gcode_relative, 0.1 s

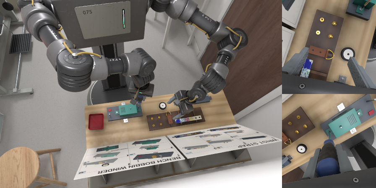R 391 100 176, 0 0 -100, -39 -92 0, 29. L 462 265 95, 1 -42 -91, -100 -2 0, 82. Base. Camera 753 -26 1002, -41 15 -90, 24 97 5

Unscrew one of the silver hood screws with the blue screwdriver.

T1 G91 G1 X0.0 Y-0.4 Z0.0 A0.0 B0.0 C-12.2 S1.5
